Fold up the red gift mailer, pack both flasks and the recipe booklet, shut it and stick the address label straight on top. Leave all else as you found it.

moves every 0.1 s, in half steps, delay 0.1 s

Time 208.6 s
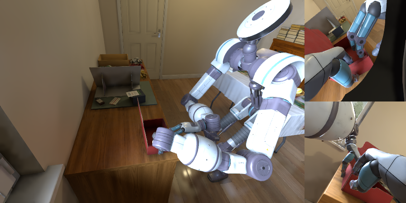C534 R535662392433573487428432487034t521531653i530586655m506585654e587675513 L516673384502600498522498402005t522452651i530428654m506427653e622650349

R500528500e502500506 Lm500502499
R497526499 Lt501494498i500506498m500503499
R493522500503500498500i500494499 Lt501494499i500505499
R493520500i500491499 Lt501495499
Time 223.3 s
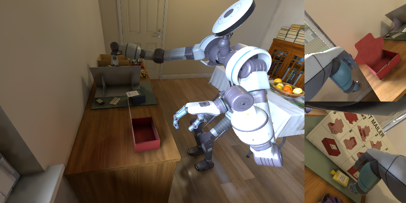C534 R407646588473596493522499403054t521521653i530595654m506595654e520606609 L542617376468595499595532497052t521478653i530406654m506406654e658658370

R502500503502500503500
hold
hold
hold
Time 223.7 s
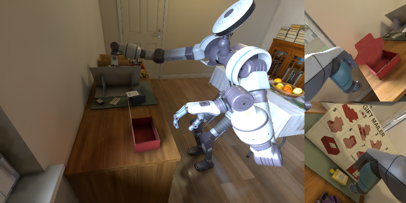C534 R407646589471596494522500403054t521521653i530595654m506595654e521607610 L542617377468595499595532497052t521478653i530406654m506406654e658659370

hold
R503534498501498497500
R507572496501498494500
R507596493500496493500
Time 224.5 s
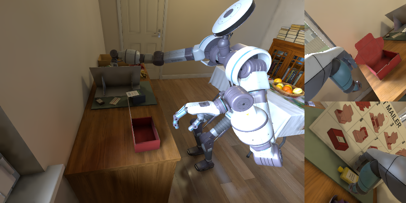C534 R409665587477597493525499403054t521521653i530595654m506595654e520612605 L542617377468595499595532497052t521478653i530406654m506406654e658658370

hold
R501512497
R501524494
R504530495
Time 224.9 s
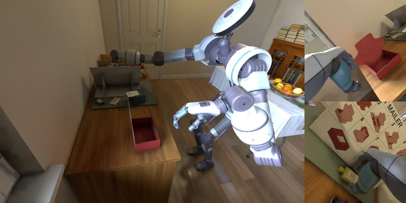C534 R409667587476597494525500403054t521521653i530595654m506595654e520613604 L542617377468595500595532497052t521478653i530406654m506406654e658659370

R503524498
R502524499
R499522498m500502500
R499514498
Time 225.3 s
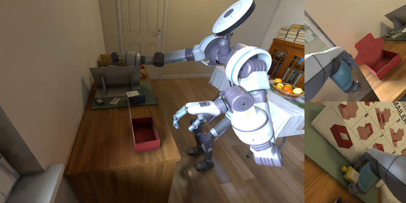C534 R410671587476597493525499403053t521521653i530595654m506594654e520614604 L542616377468595499595532497052t521478653i530406654m506406654e658658370

Rt500504500i500497500m500498500
Rt500508500i500494500m500493500
R498512501t500511500i500491500m500490500
Rt500499500i500501500m500501500
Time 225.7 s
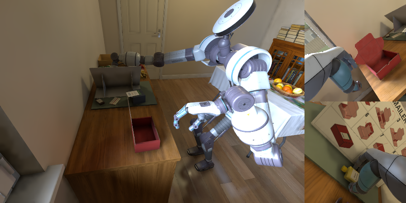C534 R410671586477597492525498403045t521525653i530593654m506590654e520614603 L542617376468595500595532497052t521478653i530406654m506406654e658659370

Rt500503499i500498500m500502500
Rt501510498i500495499m500500499
Rt501518497i500489499m500494499
Rt501515497
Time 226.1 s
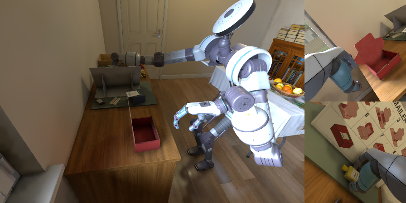C534 R410671586477597492525498403042t522529653i530592654m506591654e520614603 L542617376468595500595532497052t521478653i530406654m506406654e658659370

Ri500487498m500492498
Rt500514497m500492498
hold
hold
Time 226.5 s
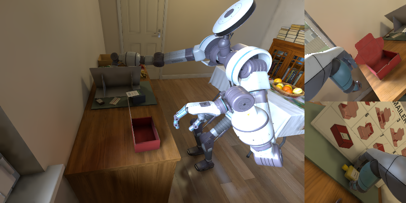C534 R410671586477597492525498403041t522530653i530591654m506590654e520614603 L542617376468595500595532497052t521478653i530406654m506406654e658659370

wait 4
R497494507
R496476509
R496450509
R501430509
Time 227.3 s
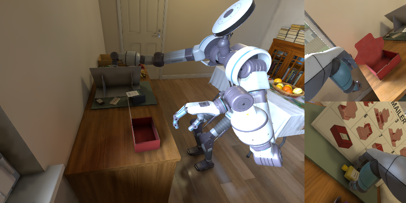C534 R409667587477597493525499403041t522529653i530590654m506590654e520613605 L542617377468595499595532497052t521478653i530406654m506406654e657659370

R512416511e508480535
R525416517
R557434523
R590458526
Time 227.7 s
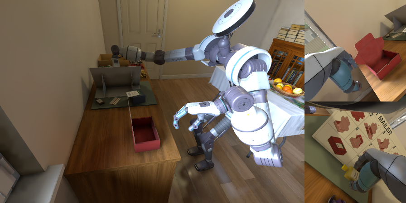C534 R415651590476597494525500403041t522529653i530590654m506590654e525612615 L542617376468595500595532497052t521478653i530406654m506406654e658659370

R613476528
R623480529
R626484526e607524600
R626484526e607506598
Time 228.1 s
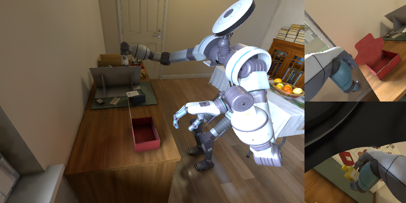C534 R439646596475597495524501403041t522529653i530590654m506590654e546621637 L542617377468595500595532497052t521478653i530406654m506406654e658659370

R623484526e606492591
R620486525e607480586
R609488523
R595488522498500497500
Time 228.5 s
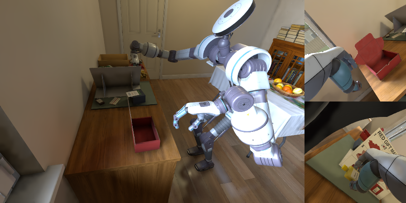C534 R462643601475597495525501403041t522529653i530590654m506590654e568617655 L542616377468595500595532497052t521478653i530406654m506406654e658659370

R587490521e583442563
R573492518e573434555
R561492513
R552492512e549474525
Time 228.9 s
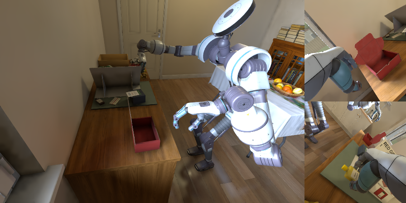C534 R477641604476597495524501403041t522529653i530590654m506590654e583605667 L542616377468595500595532497052t521478653i530406654m506406654e658659370

R551492510e545514511
R547494510e538542500
R529496508
hold
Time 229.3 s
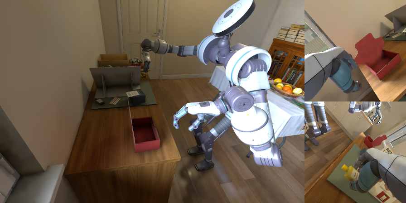C534 R486640606476597494525500403041t522529653i530590654m506590654e591610668 L542617377468595500595532497052t521478653i530406654m506406654e658659370

R500500500
hold
hold
hold
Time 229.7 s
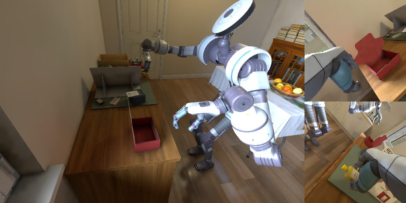C534 R486640606477597494525500403041t522529653i530590654m506590654e591610668 L542617377468595500595532497052t521478653i530406654m506406654e658659370

B500502500
B500505499
B500509498
B501513498
B502517497
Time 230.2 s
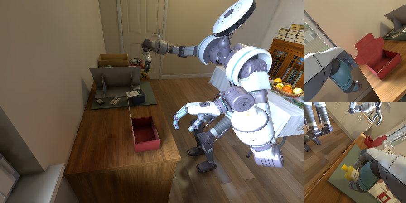C534 R487640605477597494524500403041t522529653i530590654m506590654e592610665 L542616375468595499595532496052t521478653i530406654m506406654e658658367

B502521496
B502525495
R502498499 B502529495
B502532494
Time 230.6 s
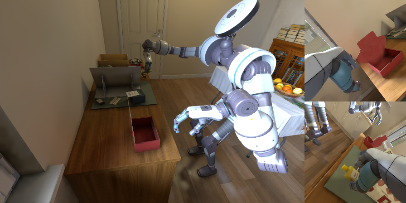C534 R489640598477597494523500403041t522529653i530590654m506590654e595610656 L542617367468595500595532495052t521478653i530406654m506406654e657658357

B502534493
B503536493
B503538493
B504540492
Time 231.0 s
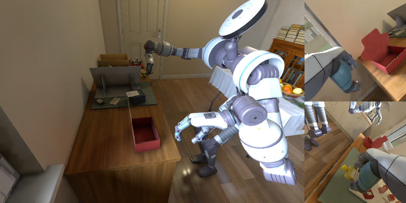C534 R494640587476597495522500402041t522529653i530590654m506590654e600610643 L541616355468595500594532494052t521478653i530406654m506406654e657658342

B503540492
B503541492
B503540493
B504540492
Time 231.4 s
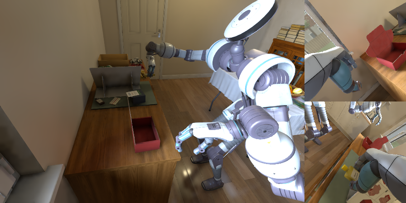C534 R498640574476597495519500402041t522529653i530590654m506590654e606610627 L540617341468595501594532491052t521478653i530406654m506406654e655658326

B503538493
B503537493
B503534494
B503532493
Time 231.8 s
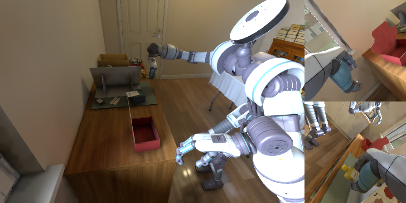C534 R501640561476597496517500402041t522529653i530590654m506590654e610610613 L539617328468595502594532490052t521478653i530406654m506406654e654658311

B502529494
B502526495
B501522496
B501518497
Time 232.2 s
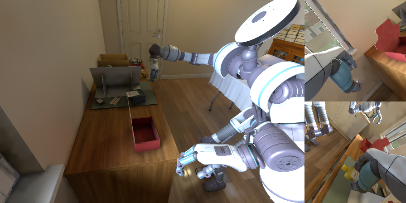C534 R504640552476597496516500401041t522529653i530590654m506590654e614610603 L538617318468595503594532488052t521478653i530406654m506406654e652658300

B501513497
B501509498
hold
hold
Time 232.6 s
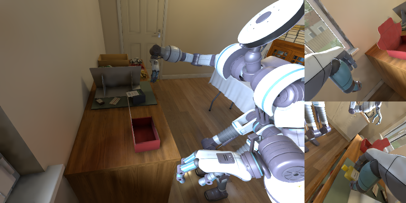C534 R505640548476597497515500401041t522529653i530590654m506590654e615610599 L537617314468595503594532487052t521478653i530406654m506406654e652659296

hold
hold
hold
hold
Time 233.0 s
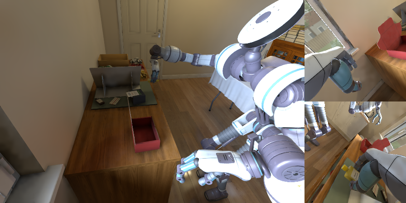C534 R505640549476597496515500401041t522529653i530590654m506590654e615610600 L537617315468595503594532487052t521478653i530406654m506406654e652659296

R498492449
R496486401
R496482375500498500500
R495484373
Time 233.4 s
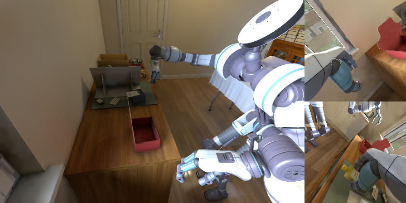C534 R505638536477597497515500401041t522529653i530590654m506590654e610609599 L537616315468595502594532487052t521478653i530406654m506406654e652658296

R495488373
R495490373498498501500
R495494373
R495496373
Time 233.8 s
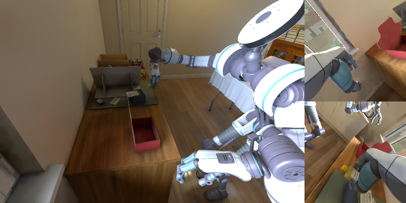C534 R504636511477597497516501401041t522529653i530590654m506590654e596617592 L537617315468595502594532487052t521478653i530406654m506406654e652658296

R496500372
R496502372498498501500
R495504373
R496504375497498499500
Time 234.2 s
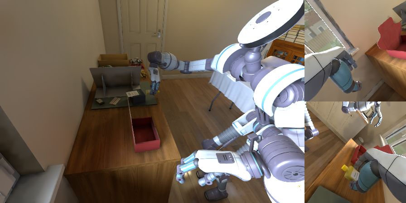C534 R504637485477597497517501401041t522529653i530590654m506590654e581628578 L537617315468595502594532487052t521478653i530406654m506406654e652658296

R497506376
R496506379500498500500
R496508382
R493510386
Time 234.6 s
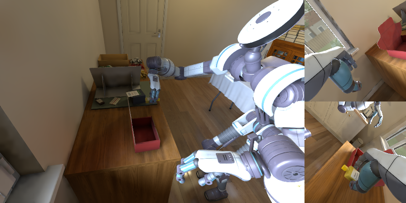C534 R503638460478597497518501402041t522529653i530590654m506590654e566636562 L537617315468595502594532487052t521478653i530406654m506406654e652658296

R494514390
R494518394498498501500
R492522398
R490524402
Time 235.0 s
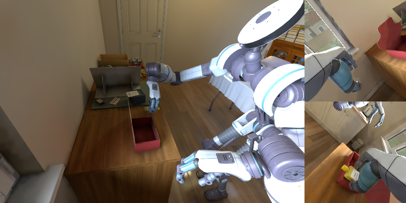C534 R502642437478597497519501402041t522529653i530590654m506590654e556641545 L537617315468595502594532487052t521478653i530406654m506406654e652658296

R489526405
R490528407
R489530408498498501500
R488528415t499516496m501494498
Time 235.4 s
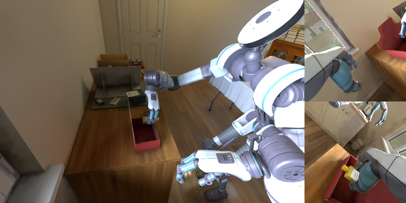C534 R500647417478597497519501402041t522529653i530590654m506590654e549644529 L537617315468595503594532487052t521478653i530406654m506406654e652658296

R493520445
hold
hold
R500498504
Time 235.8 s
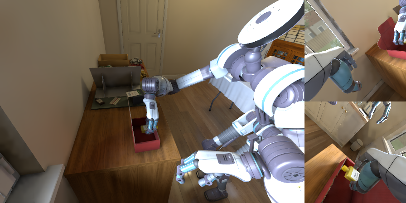C534 R499650408478597496520501402041t520529653i530590654m506590654e548646524 L537617314468595503594532487052t521478653i530406654m506406654e652658296

Rt502516497
hold
hold
R498500501
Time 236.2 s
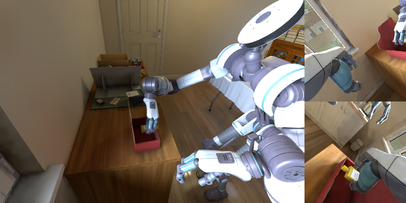C534 R499650408478597496520500402041t521528653i530589654m506590654e548646524 L537617314468595503594532487052t521478653i530406654m506406654e652659296

hold
hold
hold
R491530496
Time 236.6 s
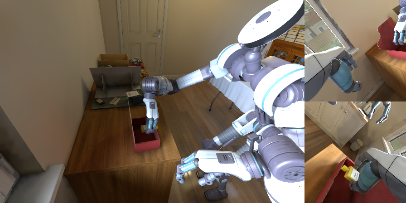C534 R499650408478597496520500402041t521528653i530589654m506590654e548646524 L537617315468595503594532487052t521478653i530406654m506406654e652659296

R480558494
R473576496
R473570496
R481562496500500500500
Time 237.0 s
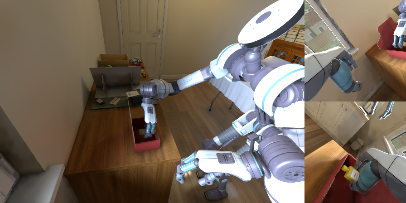C534 R494662407478597496520500402041t521528653i530589654m506590654e551650523 L537617314468595503594532487052t521478653i530406654m506406654e652659296

R491552496
R496540500t503516497
R498534501t502512498i499492499m500495499
R500522500t500504500i500497500m500498500
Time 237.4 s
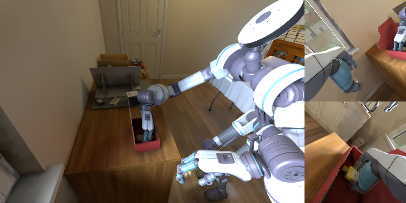C534 R492672407478597496520500402041t521528653i530590654m506590654e553653523 L537617314468595503594532487052t521478653i530406654m506406654e652658296

Rt499500500i500501500m500501500
Rt499500500
Rm500502500
Rt500500499i500502500m500502500
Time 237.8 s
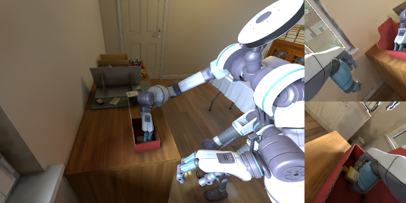C534 R492673407478597495520500402044t521526653i530590654m506591654e554653523 L537617315468595503594532487052t521478653i530406654m506406654e652659296

Rt500498499i500505500m500504500
Rt500496500i501507501m500506500
Rt500497500i501507501
Ri501506501m500504500
Ri501506500
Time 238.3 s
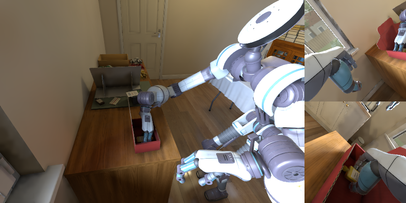C534 R492673407478597495520500402052t520522653i530594654m506596654e554653523 L538617315468595503594532487052t521478653i530406654m506406654e652659296

hold
Rm501500500
Rm500499500
R500500500m500498500
R500480500
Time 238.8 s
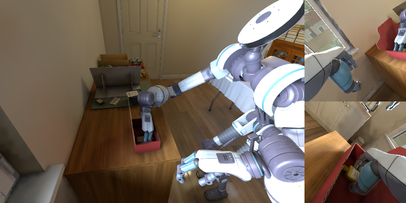C534 R492673407478597495520500402054t521522653i530597654m507597654e554653523 L537617315468595503594532487052t521478653i530406654m506406654e652659296

R500458500i500502501m500498500
R503438501t500499500i499498500
R511430502i499496500
R526414507t501499500m499500500
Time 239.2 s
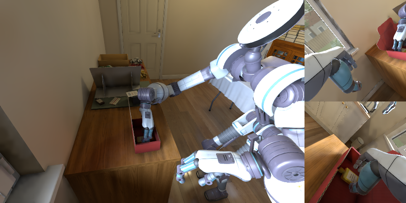C534 R493663407478597496520500402054t521522653i530597654m507595654e550649522 L537617314468595503594532487052t521478653i530406654m506406654e652659296

R540406517t501497500i500501500m499503500
R529422553500504500500t501493500i500505500m499506500
R509446589499508498500m500506500
R492472617501510497500
